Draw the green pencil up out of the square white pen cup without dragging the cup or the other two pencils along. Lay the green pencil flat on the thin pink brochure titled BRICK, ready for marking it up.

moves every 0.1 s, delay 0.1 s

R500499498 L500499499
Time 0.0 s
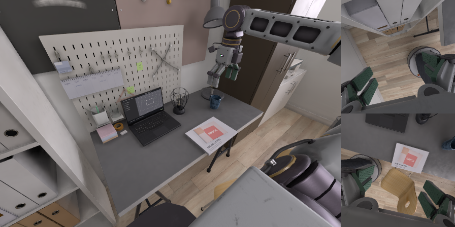C537 R557563393500600499581501559112e620519316 L363588265500600500580500560112e365548165

R496501499501499502500
R489504499503499504500
R479508500506498507500
R469512501508497509500
R461515502510496512500
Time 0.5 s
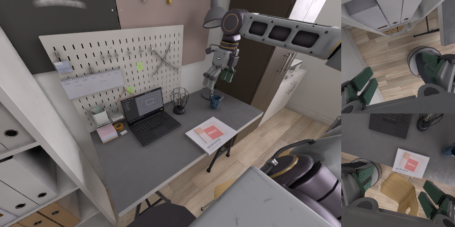C537 R548567393491599506579504561112e622523316 L363588265500600500580500560112e365548165

R455518503511495514497
R450519503512495516500e503517505
R448519503513495516491e501517507
R448519504513495516500e500519509
R447519504512494516492e497521513
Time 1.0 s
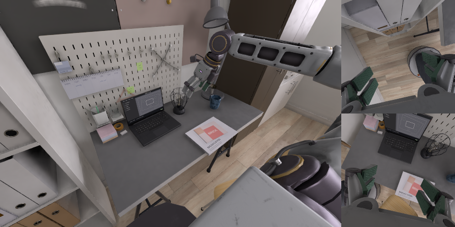C537 R525576395467592522572509568102e623530318 L363588265500600500580500560112e365548165

R447519504512495516500e495526516
R448518504511496516492
R447518504511496516500
R448519504511495516491
R448519504512496516500
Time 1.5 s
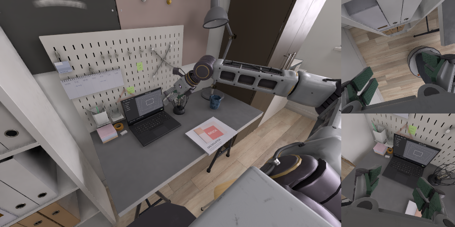C537 R498587397442574534563514576086e620545327 L363588265500600500580500560112e365548165

R448518505512496516491
R448518504511496516500
R448519504511496516490
R449518504512497515500
R450518505512497515500
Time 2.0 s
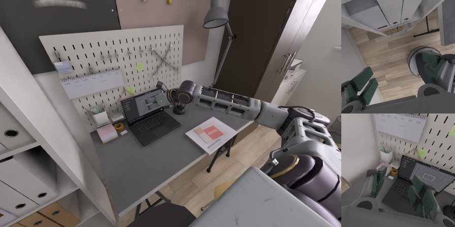C537 R470597399422548540552515584064e609574335 L363588265500600500580500560112e366548165

R451517504511497515490
R450518505511497515500
R450518505512497515490
R448518505513496515500
R450517505514496514500
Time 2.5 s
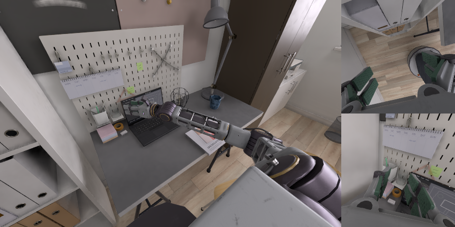C537 R443607402410517541543511590046e589600335 L363588265500600500580500560112e366548165

R451517505514495513500
R454515505514494512500
R459511506514494510500e452495516
R464510505514493508500
R470507503512493505500
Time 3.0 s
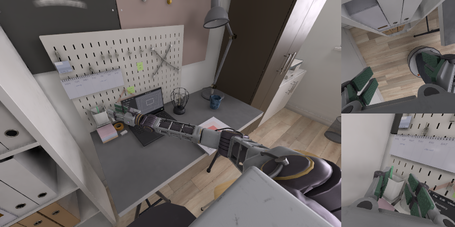C537 R418614404406487532532496595046e565605340 L363588264500600500580500560112e366548165

R479503503511494502500
R487501502508495500500 L502498499
R494499502505496499500
R498498500
hold
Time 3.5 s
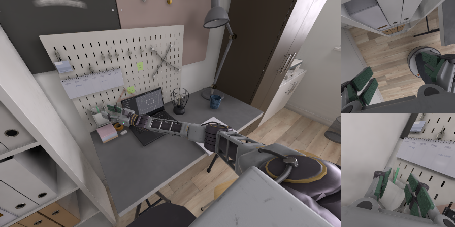C537 R409616405404480520523483596046e550600345 L364588264500600500580500560112e366548165

hold
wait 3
R502497500
hold
hold
hold
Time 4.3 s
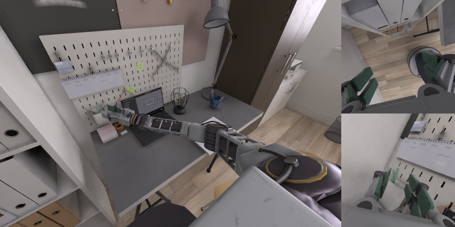C537 R409616405404481520523483596046e550600345 L364588264500600500580500560112e366548165

R497497499
R492495499500500501496
R485493500
R482493501500500501485
R482494501
R485495501499501501491
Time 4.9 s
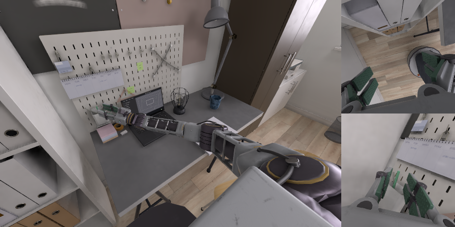C537 R404614406404480519523483596033e544599345 L364588264500600500580500560112e366548165

R490495501
R494496501
R497497501500500500500
R499498501
R500498500
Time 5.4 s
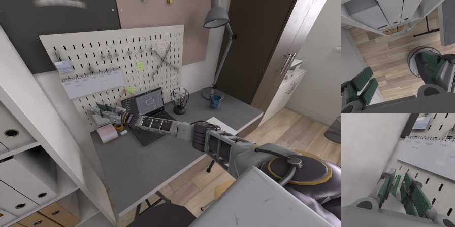C537 R398613406404479520524484596025e537598344 L364588264500600500580500560112e366548165

hold
hold
R502498499500500500475
hold
hold
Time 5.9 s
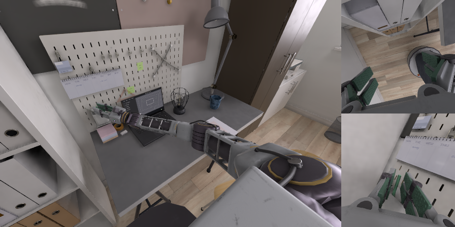C537 R397613406404479520524484596020e537598345 L364588264500600500580500560112e366548165

hold
hold
hold
R502496499
R502493499
R502488498
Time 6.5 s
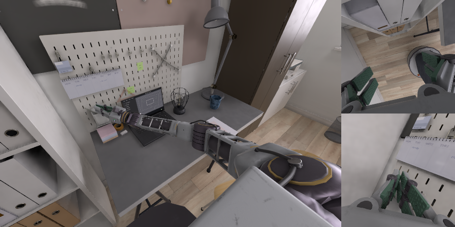C537 R397612406404479520524484596007e538598345 L364588264500600500580500560112e366548165

R503481498
R504474498
R504468497
R504465496
R504463496
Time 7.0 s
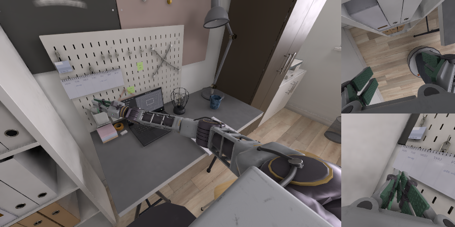C537 R398601405404479520524484596007e542596347 L364588264500600500580500560112e366548165

R504465496
R503469496
R503477497
R502484498
R502490499
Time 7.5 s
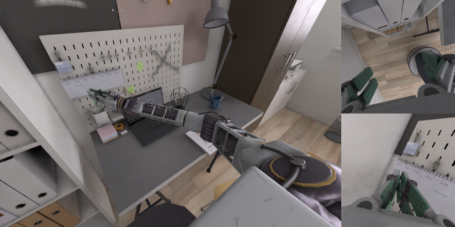C537 R399586404404479520524484596007e546591350 L364588264500600500580500560112e366548165

hold
hold
hold
R509498497501497501500
R518498493502495501500
R531499492503492500500
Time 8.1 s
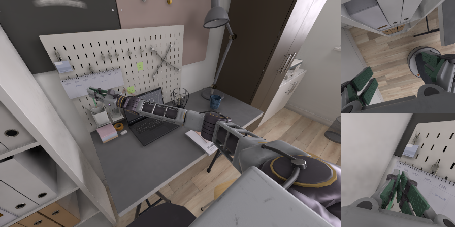C537 R400585403404479519522484596007e548590350 L364588264500600500580500560112e366548165

R540502490504490498500
R549505492504489494500
R555509493505489491500
R557511496505490488500
R557513498506490486500
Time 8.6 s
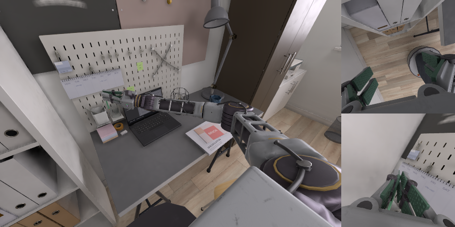C537 R421587400401485502506477597007e568579353 L364588264500600500580500560112e366548165

R556514499506491485500
R556516500506492484500
R556517501506494483500
R556517502505494483500e526475491
R557518502505494482500e524477490
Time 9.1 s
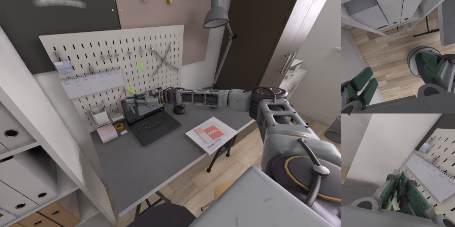C537 R453597400402515488484467593007e591560350 L363588264500600500580500560112e366548165

R556518502506495482500
R556520503506496481500
R555520504506496481500
R555520504505496481500
R555521504505496480500
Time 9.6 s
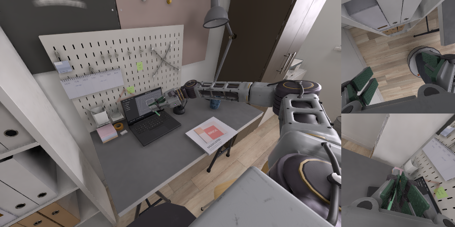C537 R479606402411543484468465588007e601554344 L363588264500600500580500560112e366548165

R554522504505497480500
R555523504506498480500
R554523504505498480500
R554524504505498479500
R554525505505499479500
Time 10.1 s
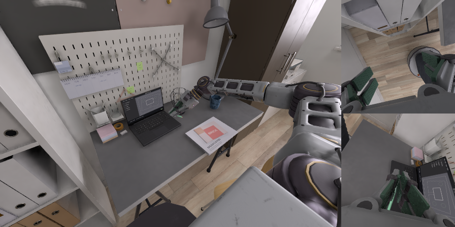C537 R510620406434574487451472583007e611553336 L363588265500600500580500560112e366548165

R552526504504500479500
R552527504504500479500
R551529504504501479500
R549532504504502479500
R546533504503502480500
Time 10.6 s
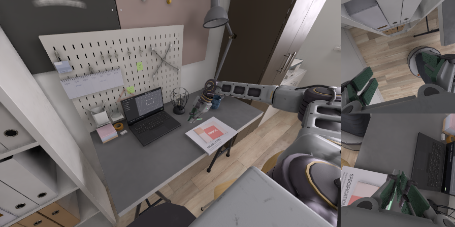C537 R537635409465593493444485581007e615554333 L363588265500600500580500560112e365548165

R541533503502503481500
R533531502502504484500
R524528501502504487500e492499509
R517522500501504490500e491499509
R509514500501503493500e492499509
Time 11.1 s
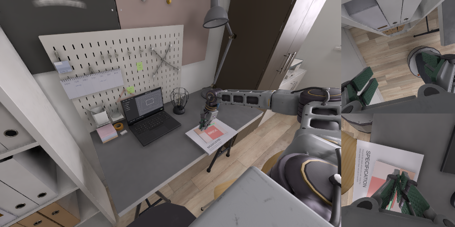C537 R553651410490599497446497584007e613555334 L363588265500600500580500560112e365548165

R506511499501502495500
hold
R501500499
hold
hold
hold
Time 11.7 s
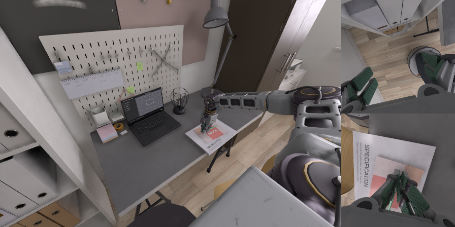C537 R556656411498600499448500585007e611555336 L363588265500600500580500560112e365548165

hold
R499498498
hold
hold
R500498499
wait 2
R500500499
R500502499
R500504499
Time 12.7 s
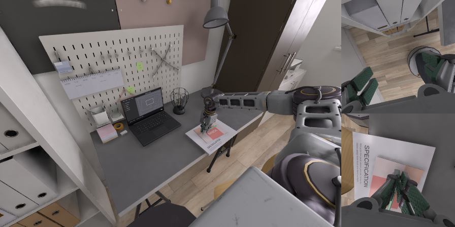C537 R556656411498600499448500585007e611555336 L363588265500600500580500560112e365548165

R500504499499500500500
R500504498
R500503498
R500503499
R500503499
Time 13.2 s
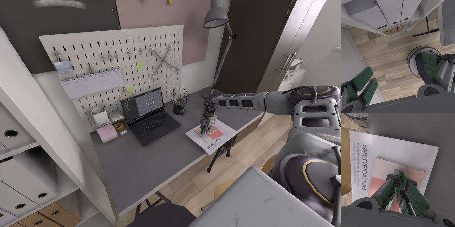C537 R556659410498600498448501585007e610555337 L363588265500600500580500560112e365548165

R500502499
R500501499
R500501499
R500502499
R500498499
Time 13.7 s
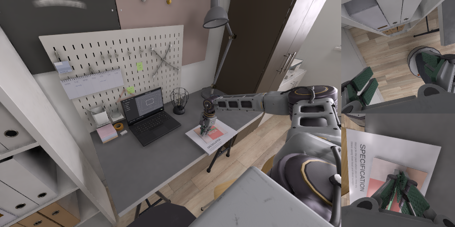C537 R556661410498600498448501585007e609556338 L363588265500600500580500560112e365548165

hold
hold
hold
hold
hold
R500498499500500500510
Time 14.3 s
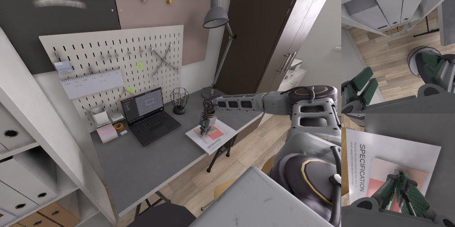C537 R556661410498600498448501585007e609556338 L363588265500600500580500560112e365548165

R500497499500500500505
hold
R500497499
R500494499
R500490499501500500511
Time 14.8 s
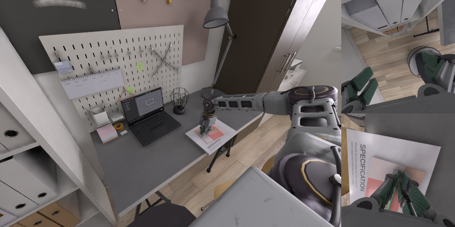C537 R556660410498600498448501585012e609555338 L363588265500600500580500560112e365548165

R501483499
R501477498500500500532
R500469498
R500463499500500500538
R500461499
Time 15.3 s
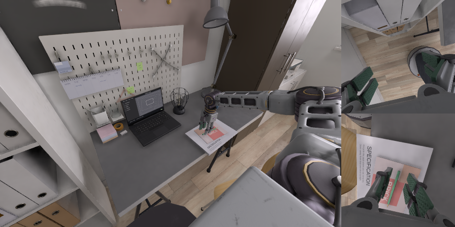C537 R556649410498600498448500585048e614554334 L363588265500600500580500560112e365548165

R500462499499500500540
R499467499
R500473499500500499533
R500482499500500499500
R500489499
